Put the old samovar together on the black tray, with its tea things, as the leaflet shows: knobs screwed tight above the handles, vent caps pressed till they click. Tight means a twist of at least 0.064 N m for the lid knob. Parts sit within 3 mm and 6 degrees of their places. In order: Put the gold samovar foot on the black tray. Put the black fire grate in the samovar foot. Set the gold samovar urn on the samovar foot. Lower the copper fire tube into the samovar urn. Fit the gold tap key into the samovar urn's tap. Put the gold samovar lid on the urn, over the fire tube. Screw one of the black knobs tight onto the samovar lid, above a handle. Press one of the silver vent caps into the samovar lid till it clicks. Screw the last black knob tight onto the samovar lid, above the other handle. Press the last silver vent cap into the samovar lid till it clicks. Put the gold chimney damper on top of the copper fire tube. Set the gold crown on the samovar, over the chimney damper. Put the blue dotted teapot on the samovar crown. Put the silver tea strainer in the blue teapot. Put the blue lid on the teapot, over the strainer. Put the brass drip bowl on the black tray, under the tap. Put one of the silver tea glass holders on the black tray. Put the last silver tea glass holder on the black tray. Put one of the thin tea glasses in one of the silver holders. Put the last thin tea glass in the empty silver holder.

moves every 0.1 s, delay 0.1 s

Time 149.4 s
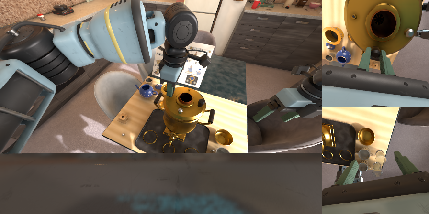C554 R594581298500600500600500502088e645536241 L509575323499600501453500412022e434530306 E500554

L500501500500554500500
L500501500500554501500e500502500
L500501500499553501500
L500501500499553500500
L500501500500553500500e499502500
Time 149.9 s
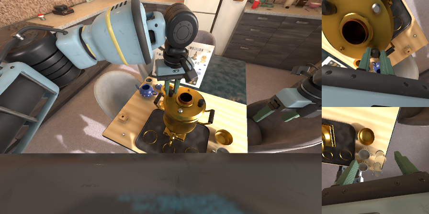C554 R594581298500600500600500502088e645536241 L509575323499600501400499494022e434532306 E500554

L500501500500554500500
L500501500500554501500
L500501500499554501500e500501500
L500501500499542500500
L500501500500519500500
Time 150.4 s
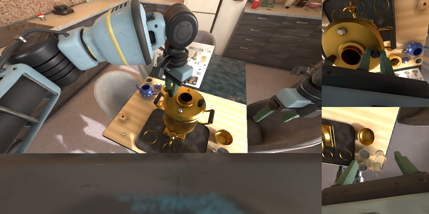C554 R594581298500600500600500502088e645536241 L509575323499600501441499581022e435533306 E500554

hold
L500501500500500500500
hold
L500501500500500500509
hold
hold
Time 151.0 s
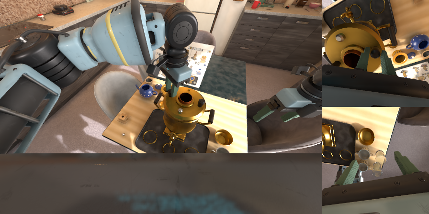C554 R594581298500600500600500502088e645536241 L509575323499600501449499586031e435533306 E500554

hold
L500499500500495500500
L500498500500488500500
L500499500500475500500
L500500500500459500500
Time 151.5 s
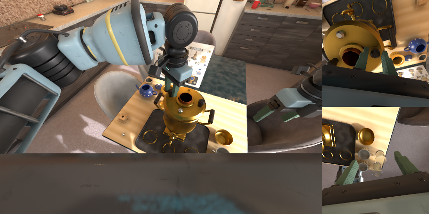C554 R594581298500600500600500502088e645536241 L509575323499600501438499579031e435533306 E500554

L500500500501450499500e498496499
L500500499501448499500
L500499500500447500500
L500501500500446500500e500497500
L500500500500446500500
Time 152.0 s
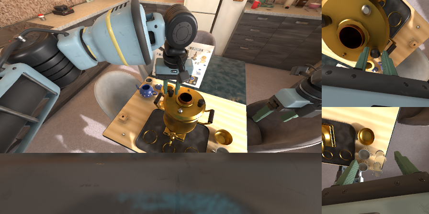C554 R594582298500600500600500502088e645536241 L509576323499600501400499505031e434533306 E500554

L500500500500446500500
L500500500500447500500e498496499
L500500500501447500500
L500500500501447500500
L500500500500447499500
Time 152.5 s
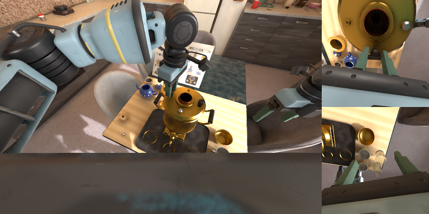C554 R594581298500600500600500502088e645536241 L509575323499600501453500412031e434530306 E500554

L500500500500447499500e499495500
L500500500500447500500
L500500500500446500500
L500499500501446499500
L500500500501447500500e498493498
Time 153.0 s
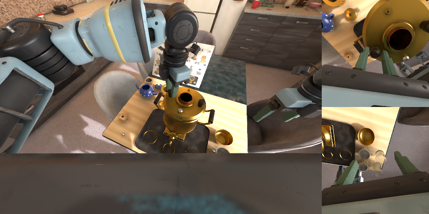C554 R594581298500600500600500502088e645536241 L509575323499600501550501414031e434528306 E500554

L500500500500447500500
L500500500500447499500
L500501500500447499500e500497500
L500499501500447500500
L500499500500446500500e501494499
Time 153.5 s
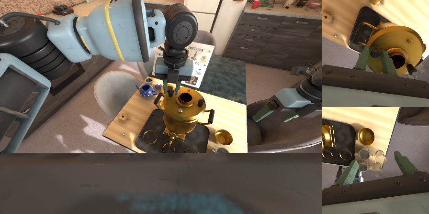C554 R594581298500600500600500502088e645536241 L509575323499600501599501487031e434526305 E500554

L500500500501446499500
L500500500501447499500e498491498
L500500500500447499500
L500500500500446500500
L500501500500459500500
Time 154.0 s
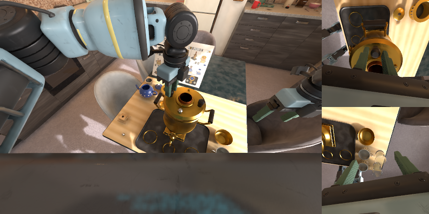C554 R594581298500600500600500502088e645536241 L509575323499600501555500584031e434522305 E500554

L500500500500481500500
hold
hold
L500500500500500500497
hold
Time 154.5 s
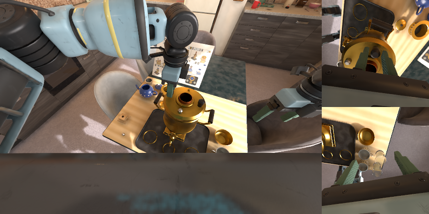C554 R594581298500600500600500502088e645536241 L509575323499600501530500595029e434522305 E500554

L500500500500500500497
hold
L500500500500500500497
hold
L500500500500500500497
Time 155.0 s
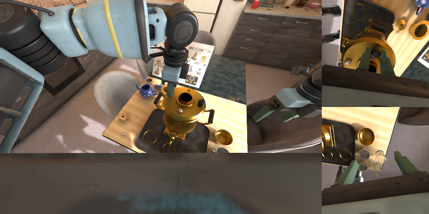C554 R594581298500600500600500502088e645536241 L509575323499600501530500596022e434522305 E500554

hold
L500501500500504500500
L500502500500512500500
L500502500500525500500e498501500
L500503500500540500500
L500503500500550500500
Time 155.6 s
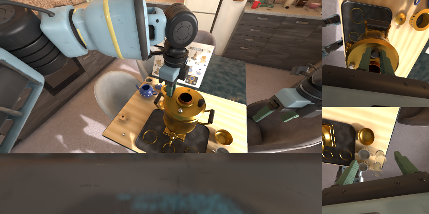C554 R594581298500600500600500502088e645536241 L509575323499600501555499584022e434522305 E500554

L500503500499554501500
L500502500499555501500e501506501
L500502500499554501500
L500502500500554500500
L500502500500554500500e499505501
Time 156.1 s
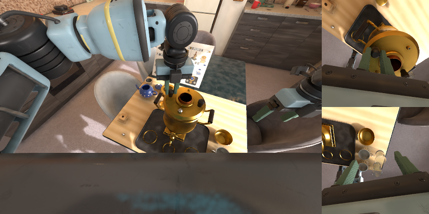C554 R594581298500600500600500502088e645536241 L509576323499600501600501498022e434525305 E500554

L500502500499554501500
L500502500499554501500
L500502500500554500500
L500502500500554500500e501503501
L500502500500554501500
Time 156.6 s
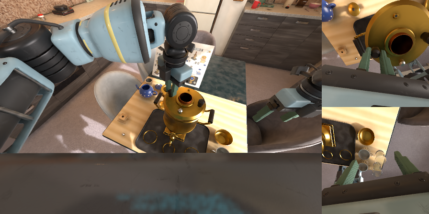C554 R594581298500600500600500502088e645536241 L509575323500600501550501414022e434529306 E500554

L500502500500554501500
L500502500499554501500e500504500
L500502500499554501500
L500502500500554500500
L500502500500553500500e499503500
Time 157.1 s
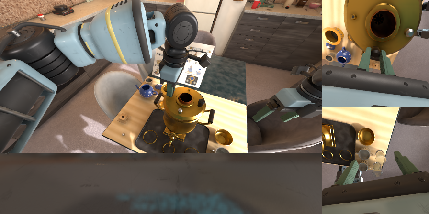C554 R594581298500600500600500502088e645536241 L509575323499600501452500412022e434530306 E500554

L500502500499553501500
L500502500499554501500
L500502500500554500500
L500502500500554500500e500502501
L500502500500554500500
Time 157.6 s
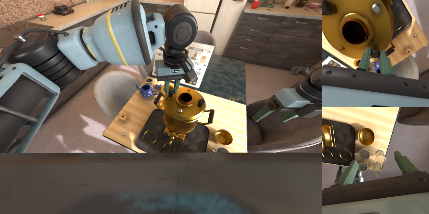C554 R594581298500600500600500502088e645536241 L509576323499600501400499494022e434532306 E500554

L500502500499554501500
L500502500499553501500e500502500
L500502500500553500500
L500501500500542500500
L500501500500520500500
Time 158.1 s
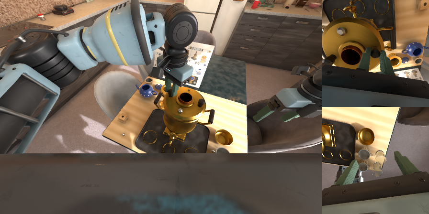C554 R594581298500600500600500502088e645536241 L509575323499600501441499581022e434533306 E500554

L500501500500505500500
hold
hold
L500501500500500500509
hold
L500501500
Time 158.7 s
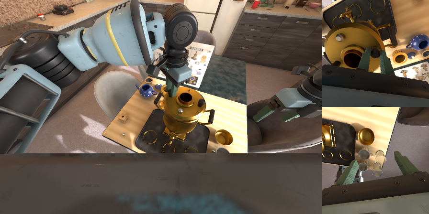C554 R594581298500600500600500502088e645536241 L509575323499600501449499586029e435533306 E500554

hold
L500500500500495500500
L500499500500488500500
L500498500500475500500e500496499
L500499500500460500500
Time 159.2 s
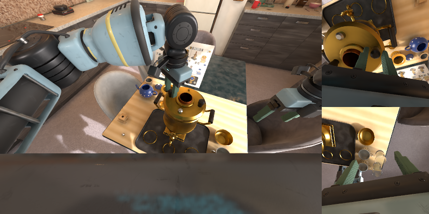C554 R594581298500600500600500502088e645536241 L509575323499600501442499582031e435533306 E500554

L500500500500450500500
L500501500500447499500e499497500
L500499500501447499500
L500499500501446500500
L500500500500446500500
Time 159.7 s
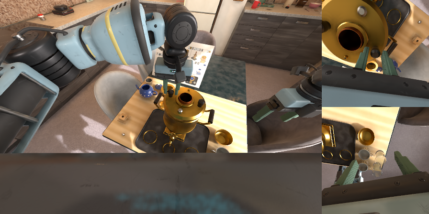C554 R594581298500600500600500502088e645536241 L509575323499600501400499505031e434532306 E500554

L500501500500447500500e500496500
L500501500500447500500
L500500500500446500500
L500499500500446499500e499495499
L500500500501447499500
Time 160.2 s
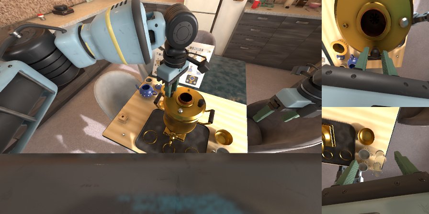C554 R594581298500600500600500502088e645536241 L509575323499600501444500417031e434531306 E500554

L500500500501447500500
L500501500500446500500e500496500
L500500500500447500500
L500499500500447499500
L500499500500447499500e499495499
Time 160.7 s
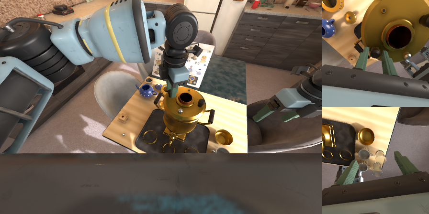C554 R594581298500600500600500502088e645536241 L509575323499600501541501409031e434528306 E500554

L499500500500446500500
L500500500500446500500
L501500500500447499500e500495499
L500500500501447499500
L499500500501447500500
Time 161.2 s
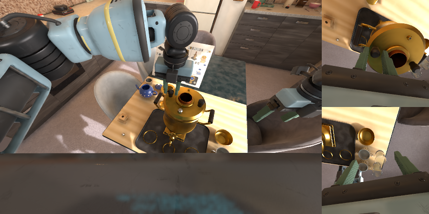C554 R594581298500600500600500502088e645536241 L509575323499600501599501487031e434526305 E500554

L500501500500447500500e500494499
L501499500500446499500
L500500500500446499500
L499499500500447500500e500492498
L500500500500459500500
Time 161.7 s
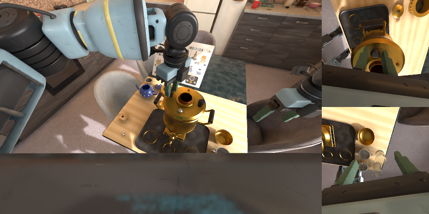C554 R594581298500600500600500502088e645536241 L509575323499600501563500578031e434523305 E500554

L501500500500481500500
L500501500500495500500
hold
L500500500500500500497
hold
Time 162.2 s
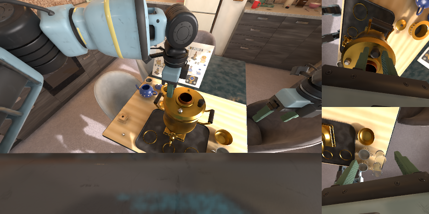C554 R594581298500600500600500502088e645536241 L509576323499600501529500596031e434521304 E500554

L500500500500501500497
hold
L500500500500500500497
hold
L500500500500500500497
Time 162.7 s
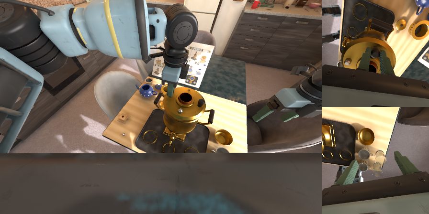C554 R594581298500600500600500502088e645536241 L509576323499600501530500595022e434521304 E500554

hold
L500501500500504500500
L500502500500511500500
L500503500500525500500
L500504500500541500500
L500504500500550500500e498505501
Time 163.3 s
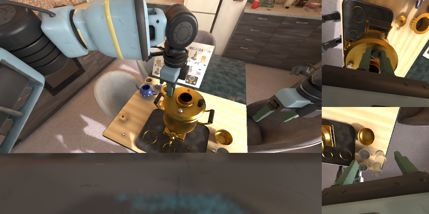C554 R594581298500600500600500502088e645536241 L509576323499600501548500588022e434522305 E500554

L500503500499553501500
L500503500499554501500
L500503500500554500500
L500503500500554500500e499505501
L500502500499554501500
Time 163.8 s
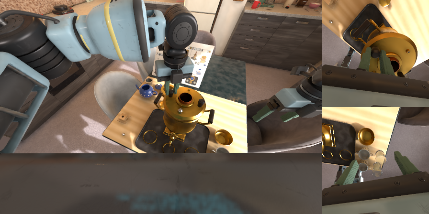C554 R594581298500600500600500502088e645536241 L509576323499600501600500509022e434526305 E500554

L500502500499554501500
L500502500500554501500
L500502500500554500500e499503500
L500502500499554500500
L500502500499554501500
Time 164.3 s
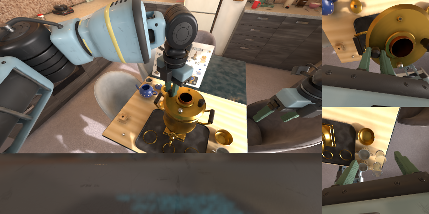C554 R594581298500600500600500502088e645536241 L509576323499600501560501420022e434528306 E500554

L500502500500554501500
L500502500500553500500e500503501
L500502500500554500500
L500502500500553501500
L500502500500553501500e501503500
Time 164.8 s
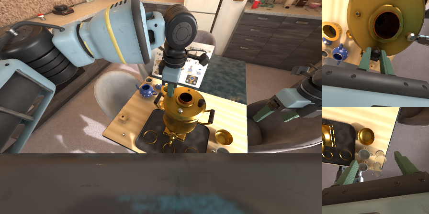C554 R594581298500600500600500502088e645536241 L509576323499600501463501407022e434530306 E500554

L500502499499554501500
L500502499499554500500
L500502500499541500500
L500502500500520500500
hold
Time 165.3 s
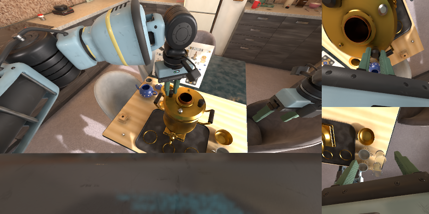C554 R594581298500600500600500502088e645536241 L509576323499600501404500471022e434532306 E500554

hold
L500502500500505500500
L500503500500511500500e500498500
L500503500500513500500
L500503500500513501500
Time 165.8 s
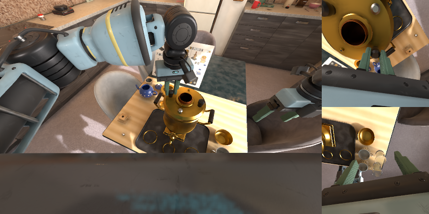C554 R594581298500600500600500502088e645536241 L509576323499600501401500488022e434532306 E500554

L500503500500513501500
L500503500499513500500
L500503500499513500500
L500503500500512500500
L500503500500507500500
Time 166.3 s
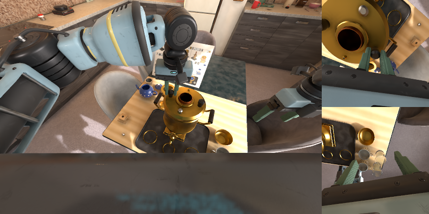C554 R594581298500600500600500502088e645536241 L509577323499600501401499513022e434533306 E500554

L500503500500502500500
hold
hold
L500502500
L500501500500500500509
hold
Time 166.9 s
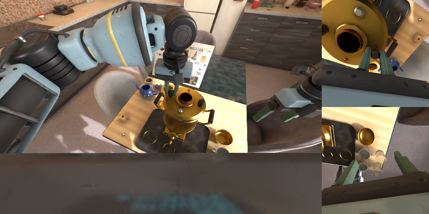C554 R594581298500600500600500502088e645536241 L509577323499600501402499520022e434533306 E500554

hold
hold
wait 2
L500488500500498500500
L498475500500494500500
L492468498500484500500
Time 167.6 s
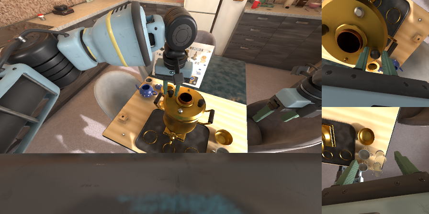C554 R594581298500600500600500502088e645536241 L509575323499600501402499519031e434532306 E500554

L484469496499473500500e486473495
L474474494499468500500e474469492
L466481492500467500503e467479492
L462491491500467500500e462491492
L461500491499466500500e461497491
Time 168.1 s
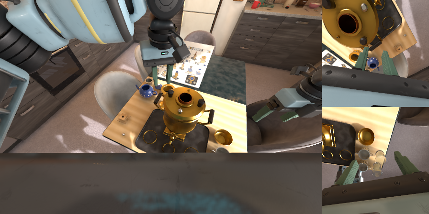C554 R594581298500600500600500502088e645536241 L498560320499600501404499471034e424520303 E500554

L462508491499466500500e462501490
L463516491499467500500e462506489
L465522492499467500500e466509489
L468524493499466500500e468510488
L470528493499466501500e471512488
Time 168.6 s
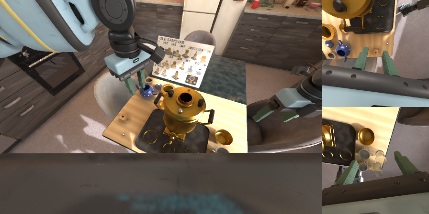C554 R594581298500600500600500502088e645536241 L477566315500600500441500419034e403521297 E500554

L472530494500467501500e472512487
L475533495500467500500e476514488
L477535495500466500500e477515488
L479535495500466500500
L480536495500466500500
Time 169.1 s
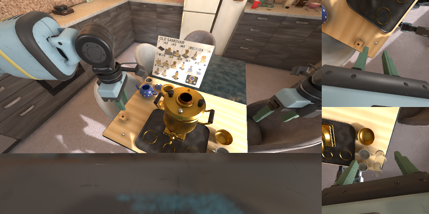C554 R594581298500600500600500502088e645536241 L462583312500600500501500400034e388528290 E500554

L482537496500467500500
L483538496500467500500
L484538496500467500500
L486539497500466500500e491517492
L487540497500466501500e494516494
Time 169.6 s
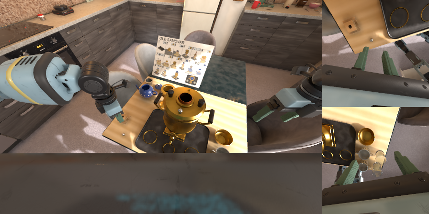C554 R594581298500600500600500502088e645536241 L453604309501600500561499421034e380539284 E500554

L488539498500467501500
L490540498500467500500
L491541498501466500500
L492540498501467500500
L494538498500469500500
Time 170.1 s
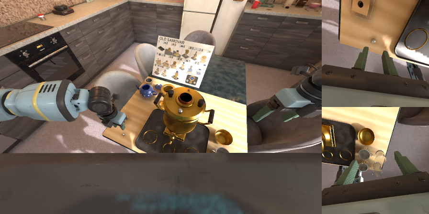C554 R594581298500600500600500502088e645536241 L447626308500600500597500474034e377550280 E500554

L497532499500477500500e503515499
L499523500501486500500
L500512500501493500500
L500504499
hold
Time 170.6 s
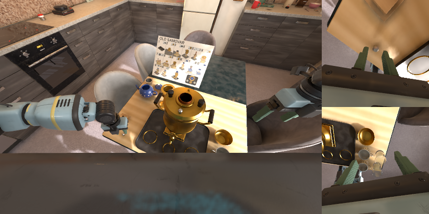C554 R594581298500600500600500502088e645536241 L445641308500600501599500511034e378558280 E500554

hold
hold
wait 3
L501507500
L501513499500499501500
L501514499
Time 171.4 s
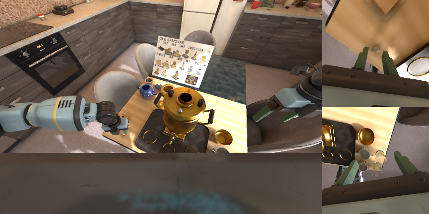C554 R594581298500600500600500502088e645536241 L445643308500600501599500512034e379559280 E500554

L500511500
L500506500
L500502500
hold
L500500500500500500466
hold
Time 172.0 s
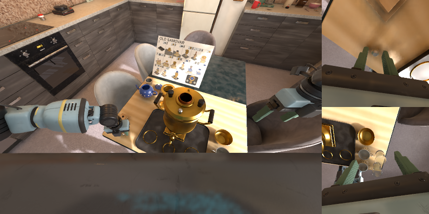C554 R594581298500600500600500502088e645536241 L446647308499600501599501512034e380562280 E500554

hold
hold
hold
hold
L501487501
L503473501
